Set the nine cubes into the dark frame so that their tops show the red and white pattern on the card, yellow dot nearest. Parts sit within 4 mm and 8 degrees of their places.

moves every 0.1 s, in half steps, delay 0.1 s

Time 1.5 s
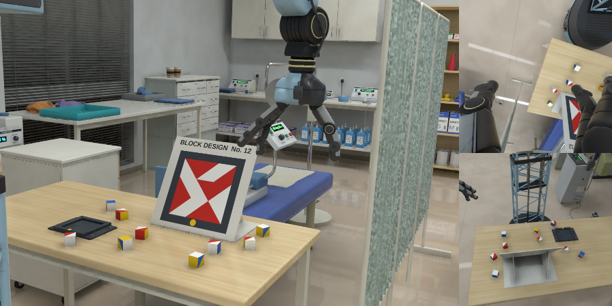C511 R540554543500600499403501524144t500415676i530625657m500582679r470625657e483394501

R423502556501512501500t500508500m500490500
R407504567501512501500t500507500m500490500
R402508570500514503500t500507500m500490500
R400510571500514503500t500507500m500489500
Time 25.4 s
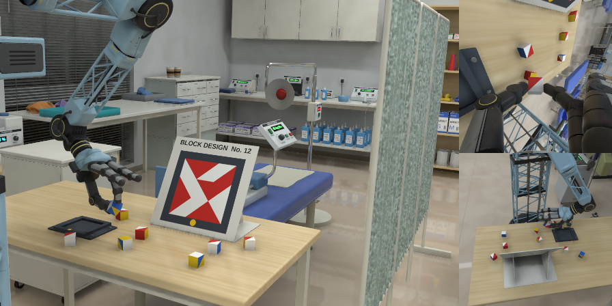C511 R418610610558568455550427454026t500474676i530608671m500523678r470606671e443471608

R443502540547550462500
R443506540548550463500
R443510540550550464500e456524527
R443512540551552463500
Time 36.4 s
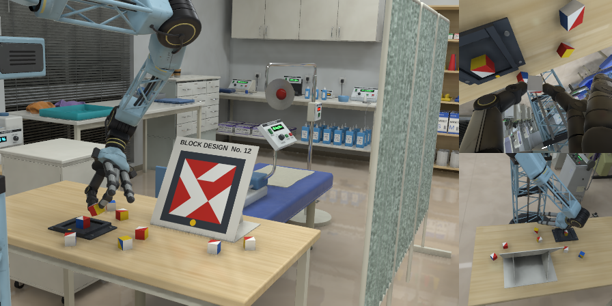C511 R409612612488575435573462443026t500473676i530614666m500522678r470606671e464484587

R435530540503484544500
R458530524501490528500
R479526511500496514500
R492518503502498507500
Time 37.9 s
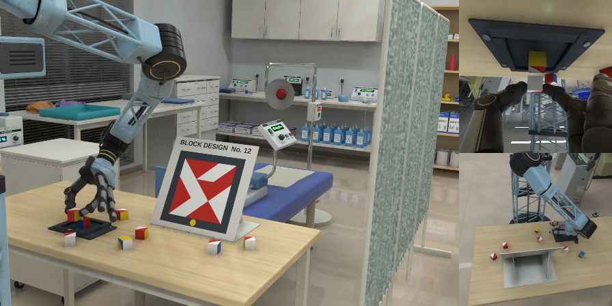C511 R391621622471568433591497458026t500473676i530614666m500522678r470606671e456503590

R500510500
R499510501501500501500
R500508500
R500508500
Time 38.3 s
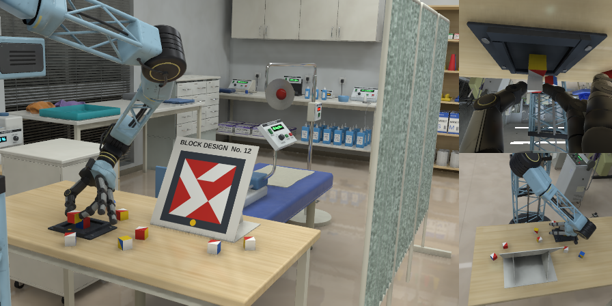C511 R391623622470568433591498458026t500473676i530614666m500522678r470606671e456504590

R500510500
R500510503
R501510501
R501510501
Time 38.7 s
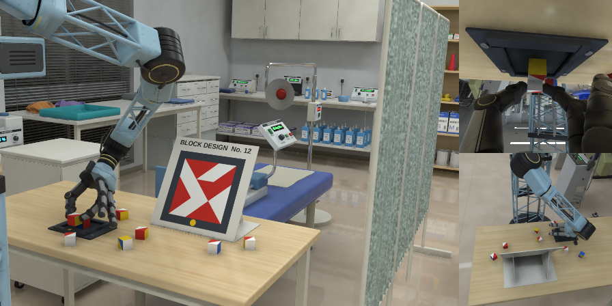C511 R391625623470568433591498458026t500473676i530614666m500522678r470606671e456506590

R500510500
R499510501
R500510500
R500508500
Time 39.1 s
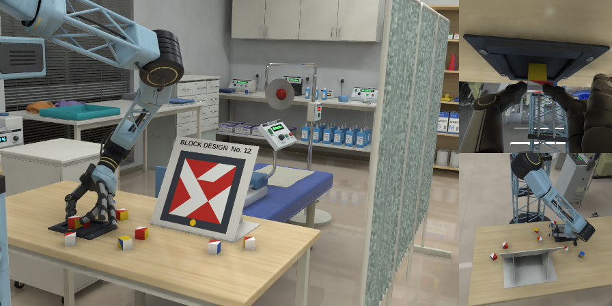C511 R391627623470568433591498458026t500473676i530614666m500522678r470606671e455507590

R500508500
R500508500
hold
hold
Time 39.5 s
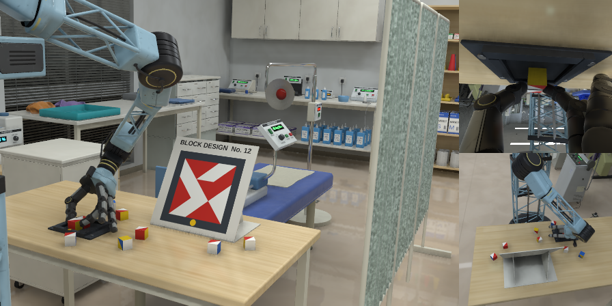C511 R391629623470568433591498458026t500473676i530614666m500522678r470606671e454509590

hold
R500502500t500503499m500497499
R500504500t500501500m500499500
Rt500499500m500501500
hold
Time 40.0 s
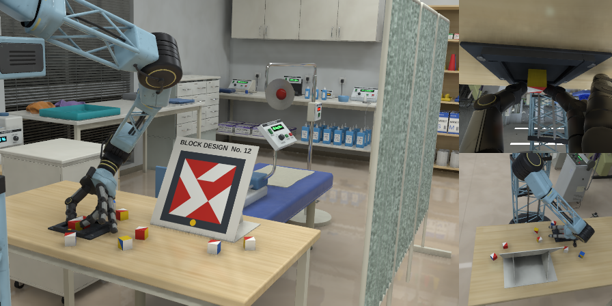C511 R391629623470568433591498458027t500473676i530614666m500523678r470606671e454509590

Rt500498500m500501500
Rm500501500
Rt500496500m500504500
Ri500501499m500504500r500502499
Rt500498500i500506495m500504500r500510493
Rm500503500r500514491
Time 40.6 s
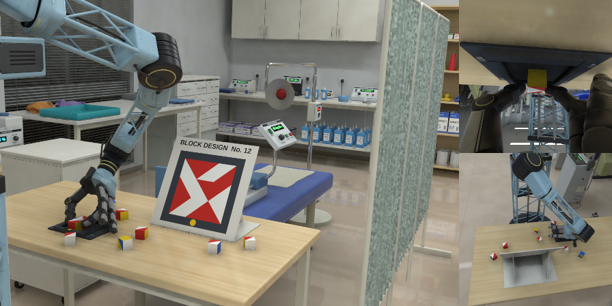C511 R391629623470568433591498458036t500468676i530613667m500527678r470607670e454509590

R500496500i500505496r500513491
R500492500i500505496r500509493
R500480500i500505496r500504496
R501468501500498500500t500499500i500505496m500501500r500503497
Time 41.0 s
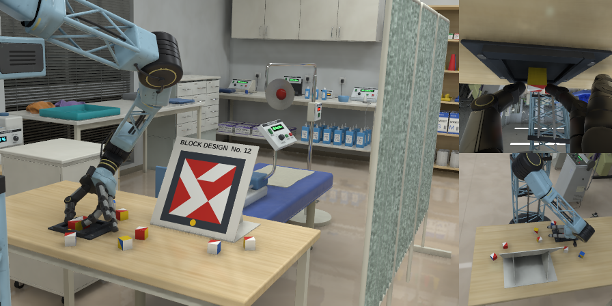C511 R391628623470568433591498458038t500468676i530616664m500529678r470622660e454508590

R503456506504494501500t500497500i500505496m500503500r500504497
R500450508509490503500i500505495r500503497
R502452518520480505500t500498500i500505496r500503497
R504460528529468508500i500505496
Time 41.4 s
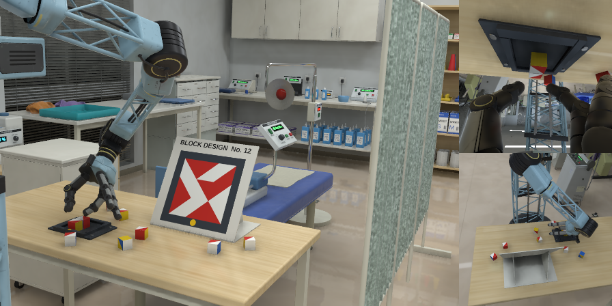C511 R392619624473571435593501463043t500466676i530620661m500532678r470623658e457502590

R505468538534456507500i500503497
R504476542538448506500i500503497
R504486545537444504500
R504494545535440503500e492462517
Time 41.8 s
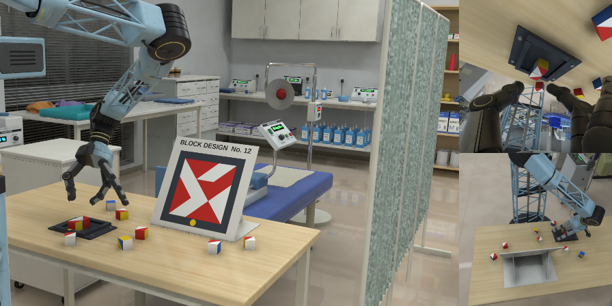C511 R393613633489585449599512499043t500465676i530624657m500532678r470624657e459491592

R504504545534438499500e488472519
R506510544530436495500
R506516544525436494500
R504520545522434491500
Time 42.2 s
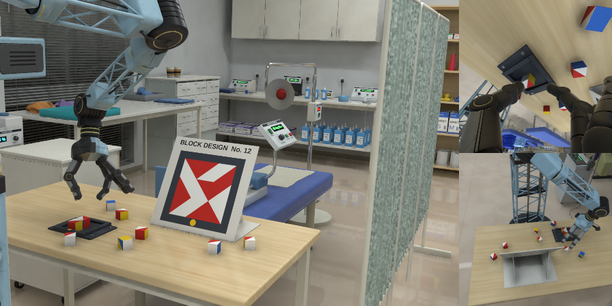C511 R394614643509595469588507546044t500465676i530625657m500532678r470624657e456484596

R506518544519434485500
R506512544516434482500e456478541
R507506545512434481500
R508502544509434478500
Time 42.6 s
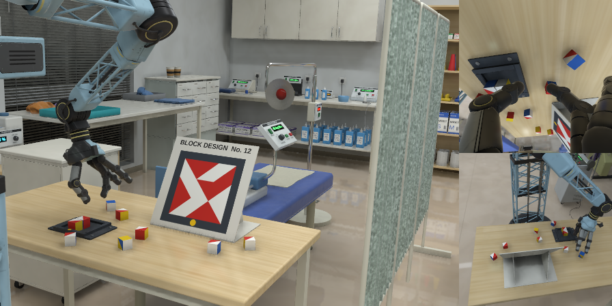C511 R396617654529595490556492583044t500465676i530625657m500532678r470624657e447479604

R508500544506434473500
R506500544502436469500e432480549
R507502545498438468500e429488549
R508504544495440465500e425494548
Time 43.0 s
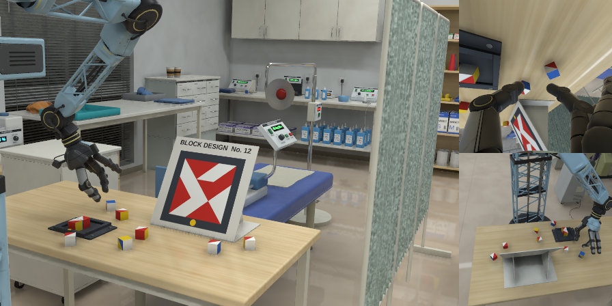C511 R398618664547588511508484598044t500465676i530625657m500532678r470624657e435473614

R507506542493446463500
R505514535492454468500
R505514527494468475500
R505512518495480482500
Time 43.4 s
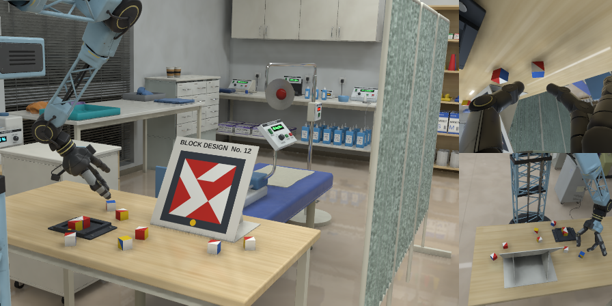C511 R399619673559576526468492594044t500465676i530625657m500532678r470624657e420472622

R502508507498490490500e482514508
R500504503
R501502499
R501500499500500500500
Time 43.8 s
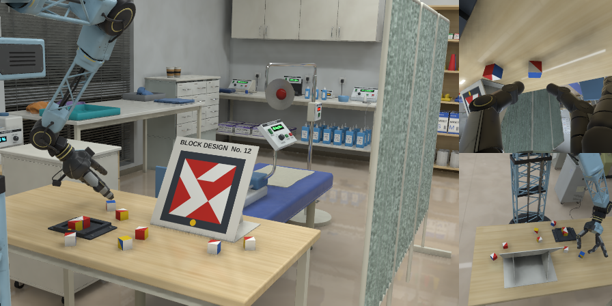C511 R400620674562573529462496592044t500465676i530625657m500532678r470624657e415475625

hold
R500500500
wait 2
R500504500
R500510500
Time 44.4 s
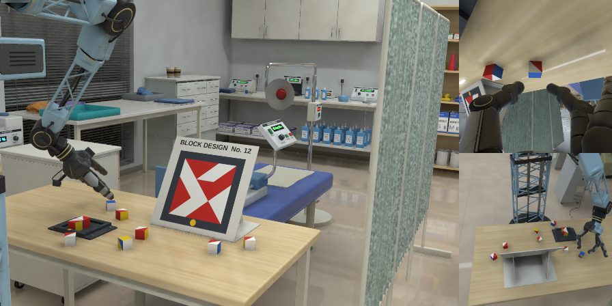C511 R400620674562573529462496592044t500465676i530625657m500532678r470624657e415475625

R501520499
R501526499t500502500m500498500
R499530499t500503499i500499501m500497499r500499501
R499530499t500504499i500494505m500494499r500494505
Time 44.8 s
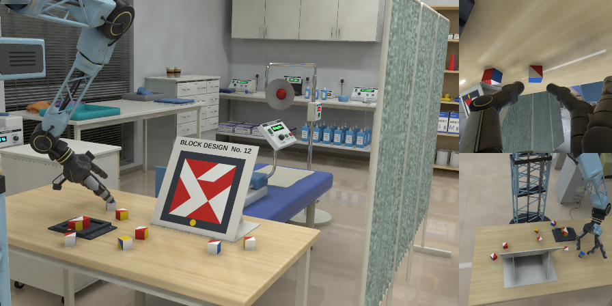C511 R400624674562573529462496592043t500466676i530625657m500532678r470624657e414478625

R500524500t500503500i500500501m500498500r500501500
R500516500t500502500m500498500r500501499
R500510500t500504499i500496503m500496499r500496503e501514499
R500508500t500502500i500502498m500498500r500502499e501510499
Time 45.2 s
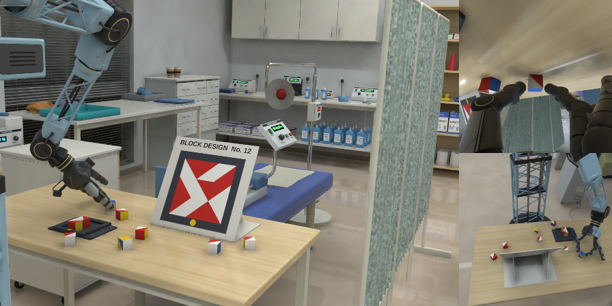C511 R400629674562573529462496592036t500469676i530623658m500528678r470623658e412482625

Rt500504501m500497501e501506499
Ri500504497m500497501
Rt500504500m500496500
Rt500506500m500495500
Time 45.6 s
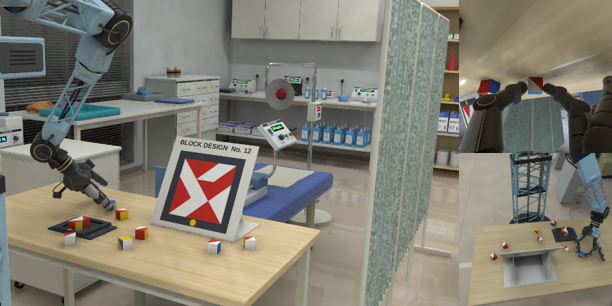C511 R400630674562573529462496592030t500472676i530624657m500526678r470624657e412483625

Rt500502499i500499501m500498499
Rt500504499i500496503m500494498r500496504
Ri500494506r500493506
Rt500504499i500493506m500493498r500493506
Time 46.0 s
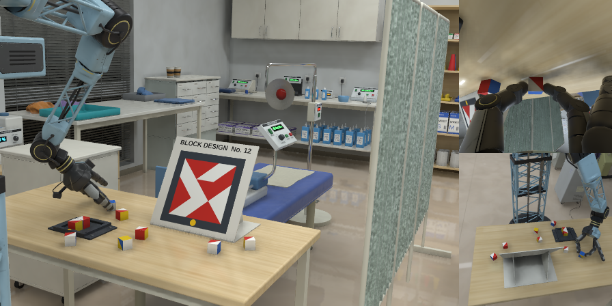C511 R400630674562573529462496592026t500474676i530624658m500524678r470624658e412483625

Ri500492506r500493506
Ri500492506r500494505
hold
R500498500i500494504r500498501
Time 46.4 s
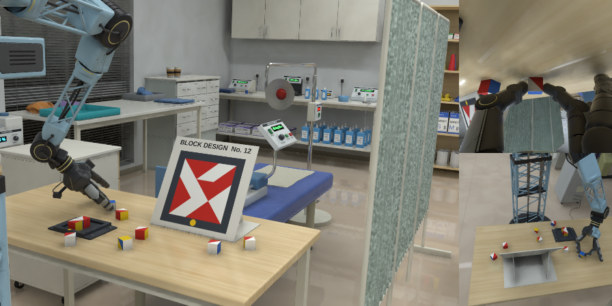C511 R400630674562573529462496592026t500474676i530613666m500524678r470615666e412483625

R500494500
R500486500
R500466497501500501500i500497502
R501446490503502506500e531448491
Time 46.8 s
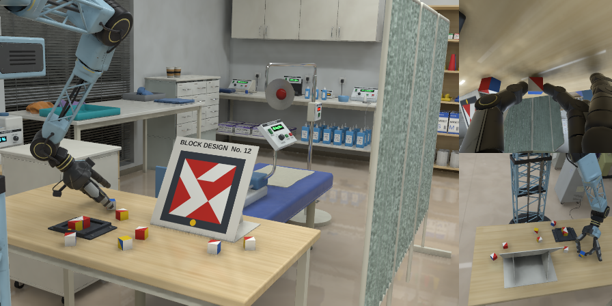C511 R400628674562573529461496592026t500474676i530608669m500524678r470608670e413482625

R502432477506504520500e564432475
R504432463511508532500
R510446446516514548500e596404445
R512466432518520560500e594398435
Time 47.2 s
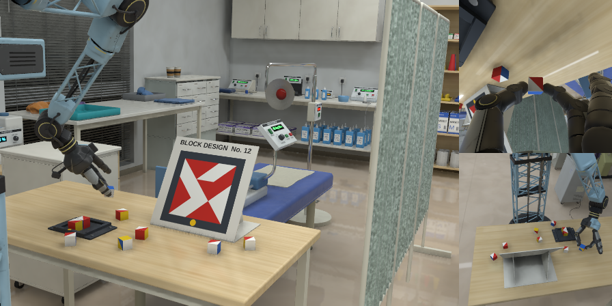C511 R400615668550580532467483593026t500474676i530606671m500524678r470608670e425468620

R510482425515522566500e588410429
R510492425511522568500e592434419
R511496430506520563500e596456412
R509498437505518556500e592484411
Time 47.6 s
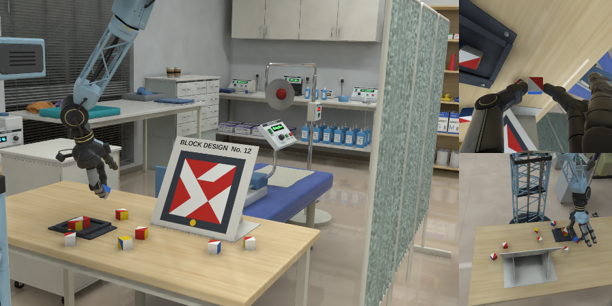C511 R401612653515592536494465593026t500474676i530606671m500524678r470608670e443451606

R508500442505516554500e592504405
R507502446502514551500e590516401
R508502450500514547500e590532392
R507504454499514542500e587546387
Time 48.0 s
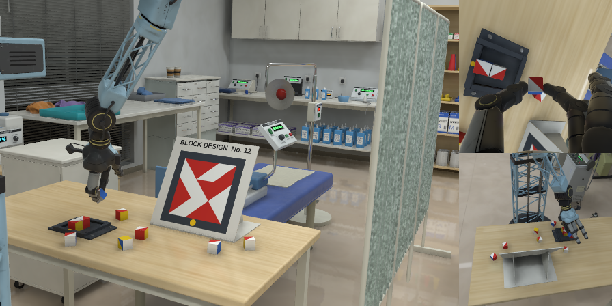C511 R402611641485592537518465592026t500474676i530606671m500524678r470608670e462449587

R507506454499512542500
R507508452497512547500
R509514443496514554500
R507518443495516555500
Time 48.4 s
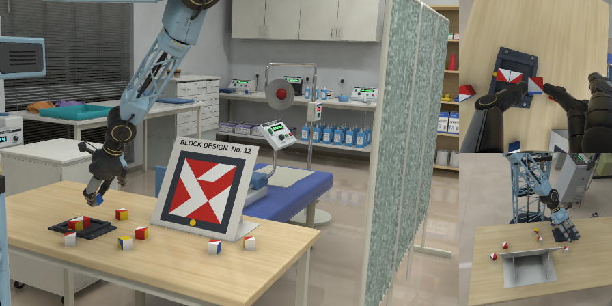C511 R403613631461584538536476590026t500474676i530606671m500524678r470608670e479459563

R507524449495514550500
R506528462494508538500
R502528477497504524500
R500522489498502511500
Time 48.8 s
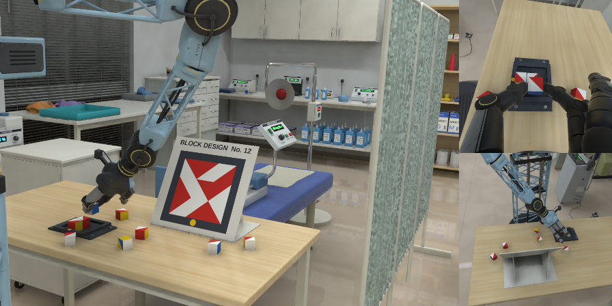C511 R404617621440570538548494587026t500474676i530606671m500524678r470608670e487474542

R500514497
hold
R500502500
hold
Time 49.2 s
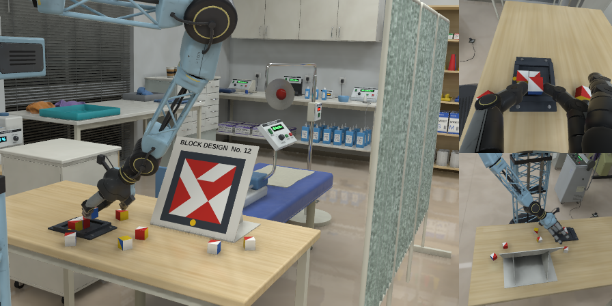C511 R404620620438568538549496587026t500474676i530606671m500524678r470608670e488479541

hold
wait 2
R500502500
R500506500
R500508500
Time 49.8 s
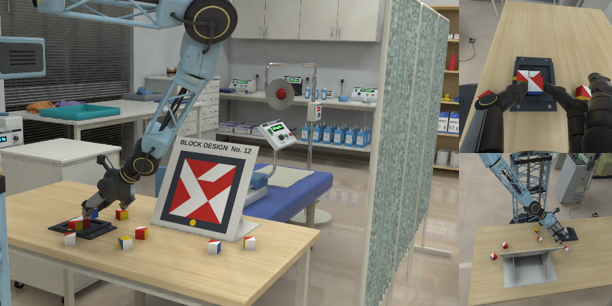C511 R404620620438568538549496587026t500474676i530606671m500524678r470608670e488479541

R499510499
R499510499
R500510500
R499510501
